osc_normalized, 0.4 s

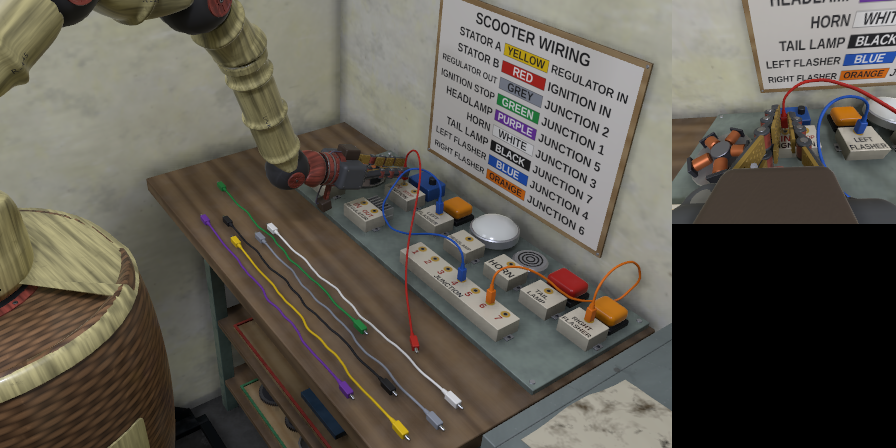R 97 -860 81, -20 -93 -31, -98 22 -1, 11. Base. Camera -707 133 806, 58 -59 -56, -71 -71 0

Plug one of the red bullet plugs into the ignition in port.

[0.002, 0.015, -0.087, 0.000, -0.017, -0.001, 1.00, 0.000, 0.000, 0.000]
